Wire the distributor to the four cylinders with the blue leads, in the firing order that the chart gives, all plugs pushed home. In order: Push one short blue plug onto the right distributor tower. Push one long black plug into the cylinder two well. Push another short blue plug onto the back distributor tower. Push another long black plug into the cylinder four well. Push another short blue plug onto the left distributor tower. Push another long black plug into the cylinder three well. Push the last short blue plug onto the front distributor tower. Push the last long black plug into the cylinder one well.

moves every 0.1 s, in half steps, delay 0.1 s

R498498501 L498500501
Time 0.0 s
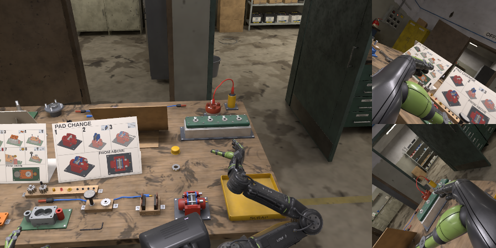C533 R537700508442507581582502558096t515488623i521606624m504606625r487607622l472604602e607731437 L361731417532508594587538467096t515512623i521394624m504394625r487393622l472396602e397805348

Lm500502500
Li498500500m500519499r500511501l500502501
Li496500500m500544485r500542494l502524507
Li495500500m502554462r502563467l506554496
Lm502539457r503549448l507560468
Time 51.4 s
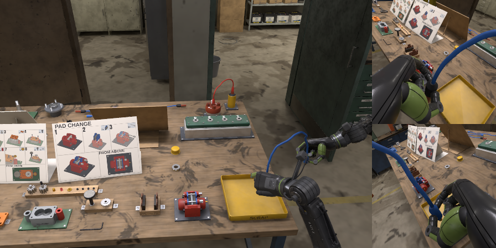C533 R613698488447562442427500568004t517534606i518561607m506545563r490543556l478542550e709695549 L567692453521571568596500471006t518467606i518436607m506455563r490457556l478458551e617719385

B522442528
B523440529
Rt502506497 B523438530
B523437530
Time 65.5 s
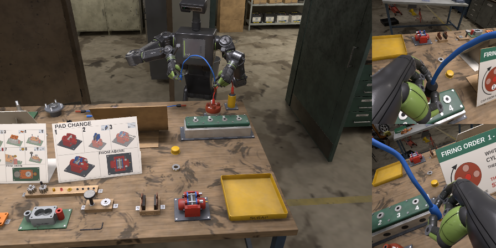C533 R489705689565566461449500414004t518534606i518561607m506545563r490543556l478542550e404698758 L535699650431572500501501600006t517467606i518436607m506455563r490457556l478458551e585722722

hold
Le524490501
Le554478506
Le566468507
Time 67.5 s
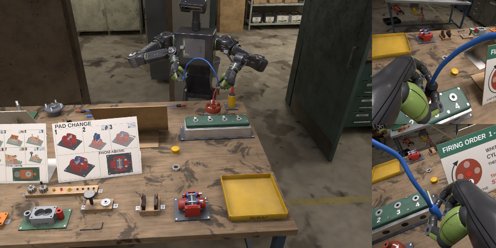C533 R497711690560569460445500416004t518534606i518561607m506545563r490543556l478542550e413700750 L544705649433574498498500600006t518467606i518436607m506455563r490457556l478458551e621698732

R570546512507510510500t500506497i501494497e579516453 L576550489500494493500
R567548511507512510500e583518458 L576552489500492493500
R564548511505512511500e584518465 L572552489498492494500t500494497i501506497
R559546510504508509500e578516473 L561550491498494494500t500492497i501508497
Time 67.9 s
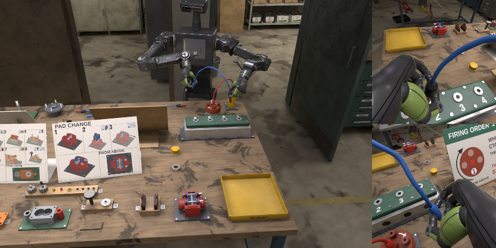C533 R512722691551575459438499421004t518534606i518561607m506545563r490543556l478542550e431704741 L562717646437578495493500600006t518467606i518436607m506455563r490457556l478458551e627700739

R551548505504506507500e566518484 L546550494501496494500t501494497i501506497
R538550499503506505500e549522492 L524550496t501493497i501507497
R526550495e537522498 L501550497499498498500t501494497i501506497
R516542495 L488542500t501495498i501505498
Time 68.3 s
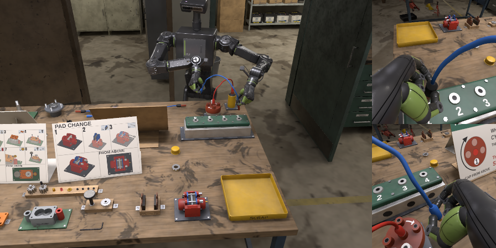C533 R522733691545579459435498424004t518534606i518561607m506545563r490543556l478542550e442708739 L571729644439579494491500600006t517467606i518436607m506455563r490457556l478458551e628702741

R508528497 L488526500
R503512501 L492512503
R499502503
hold
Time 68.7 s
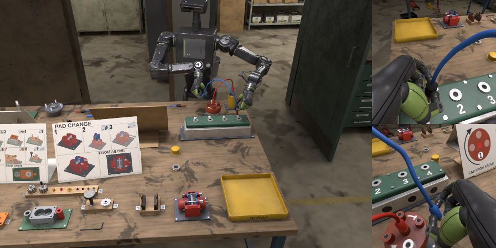C533 R524739690545579459435498424004t518534606i518561607m506545563r490543556l478542550e444710740 L569734644439579493490501600006t518467606i518436607m506455563r490457556l478458551e627704741

hold
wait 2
R497496502 L497496502
R494496502 L495496503
L495496503
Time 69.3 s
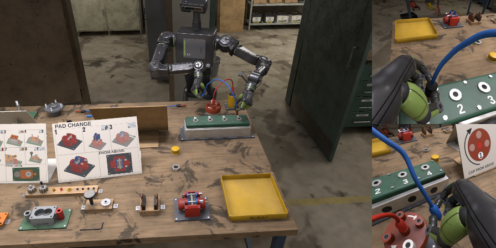C533 R524739690545579459435498424004t518534606i518561607m506545563r490543556l478542550e443710740 L569734644439579493490501600006t518467606i518436607m506455563r490457556l478458551e627704741

hold
hold
hold
R506500501495500496500 L487498501499500503500
R511500498492500491500 L474500500499500506500
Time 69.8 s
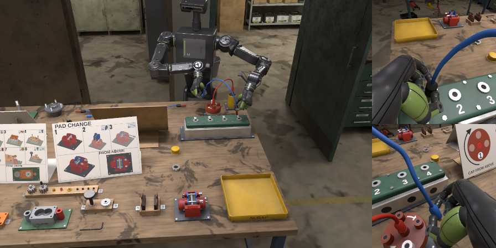C533 R524739690546578458435498424004t518534606i518561607m506545563r490543556l478542550e443711740 L568734644439579493490501600006t518467606i518436607m506455563r490457556l478458551e627704741

R516502495489500486500 L461504499498500508500
R521504491484500482500 L453508497499500513500
R525506491481500479500 L448508498499500513500
R523504492481500479500e507520507 L448506498499500513500
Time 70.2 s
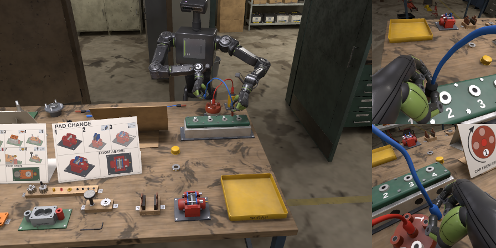C533 R529740687555566450434498425004t518534606i518561607m506545563r490543556l478542550e444716742 L558736642433573493490501600006t518467606i518436607m506455563r490457556l478458551e624708739

R518502495485500484500 L458504498498500511500
R512500497488500489500 L469504501498500508500
R506500498 L484500501
L494498502
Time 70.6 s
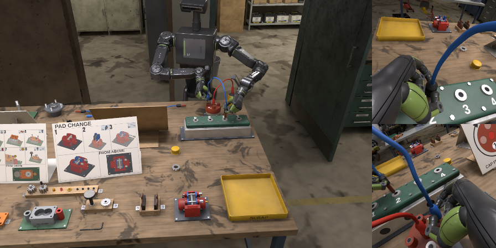C533 R532740686561557445434497425004t518534606i518561607m506545563r490543556l478542550e445718743 L551737642428569492491501600007t518467606i518436607m506455563r490457556l478458551e621710737

hold
hold
R498502501 L501502502
R500506500e505518508 L504508500
R502508499e505524511 L503508501
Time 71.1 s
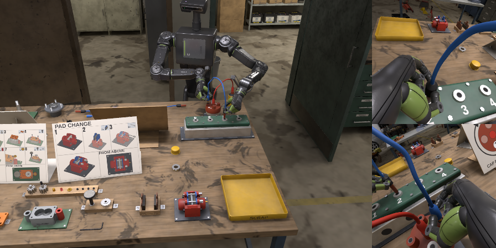C533 R533741685561557444434497425004t518534606i518561607m506545563r490543556l478542550e446720743 L552738641428569492490501600007t518467606i518435607m506455563r490457556l478458551e621711737

R500506500e504520509 L498504501
R497502499 L497502502
R498502501 L497502502
R498502501 L497504502
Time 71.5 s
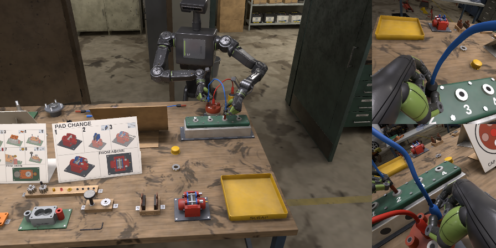C533 R533742685561557444434497425004t518534606i518561607m506545563r490543556l478542550e446722745 L552740641428569492490501600007t518467606i518435607m506455563r490457556l478458551e620711737

R499506503 L498506501
R499510503 L499508503
R498514504 L499510503
Rt500507497i502492496 L499508503
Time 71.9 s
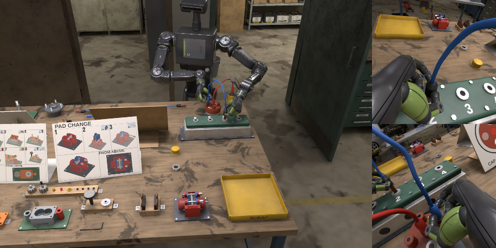C533 R533744685561556444434497425004t518534606i518561607m506545563r490543556l478542550e446723745 L552742641428569492490501600007t518467606i518435607m506455563r490457556l478458551e620712737

Rt500508497i502491496
R499504503t500510496i502490495
Rt500511495i502489494
Rt500513494i501487493
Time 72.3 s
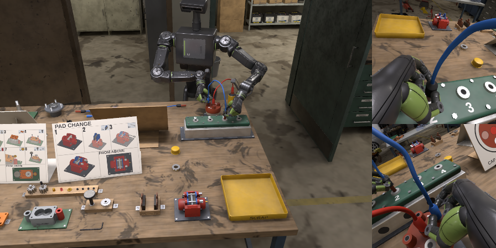C533 R533744685561557444434497425004t518534606i519561607m506545563r490543556l478542550e446724745 L552743641428569492490501600007t518467606i518435607m506455563r490457556l478458551e620712737

Ri501487493 Lt500493498i501507497
Rt501514493i503486492 L497500502t500490496i501510495
R498506504504500502500 L498506504501500497500t501489495i502511495
R498506504507500503500 L498512504502500492500t501487494i503512494
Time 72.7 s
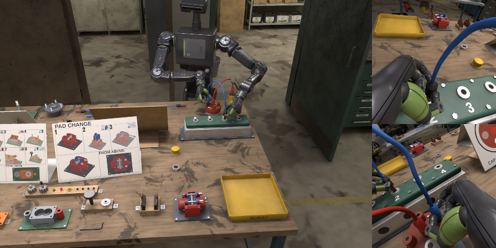C533 R533745685561557445434497425003t519534606i523559607m506545563r490543556l478542550e447724745 L552743641428569492490501600007t518467606i518436607m506455563r490457556l478458551e620713737

R497508499508500505500i495488494 L497514502504500483500t501486493i503514493
R499514498509500506500 L497516502505500478500
R497522499509500506500 L498514501505498475500t500486494
R499530506509500506500i503486492 L499516503504498476500
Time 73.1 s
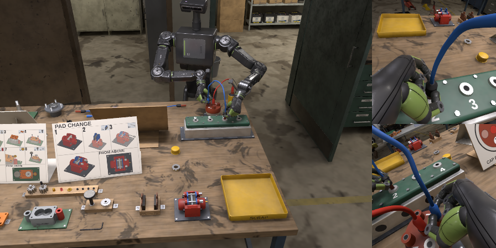C533 R533745685559561447434499425003t519535605i518561607m506545563r490543556l478542550e447723745 L552745641437578493490501600007t519467605i519436607m506455563r490457556l478458551e618711735

R499536506 L499524503504500483500
R499538506 L501534502503500491500
R498534504 L501542502
R498536504e498506504 L502552503
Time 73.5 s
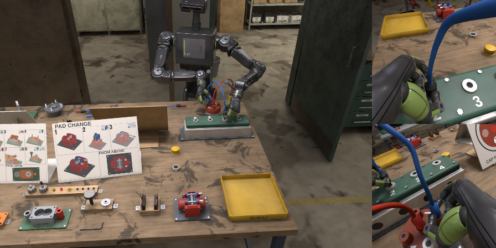C533 R533747685558563448434498425003t521535604i519561606m506545563r490543556l478542550e448723745 L552747641445583493490501599006t520467605i519436606m506455563r490457556l478458551e617711733

Ri502487494 L501550502
L501544502
L504540502
L504542502i500512496
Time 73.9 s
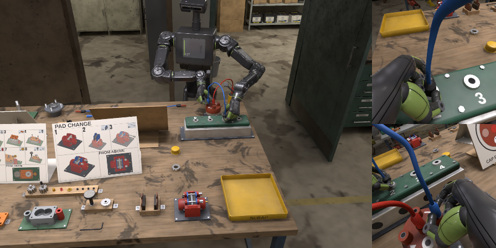C533 R533748685558563448434498425003t522535604i519561606m506545563r490543556l478542550e448723745 L552750641445583492490502599006t520466605i520437605m506455563r490457556l478458551e616713734

L504542502
hold
hold
R497522502 L505528504
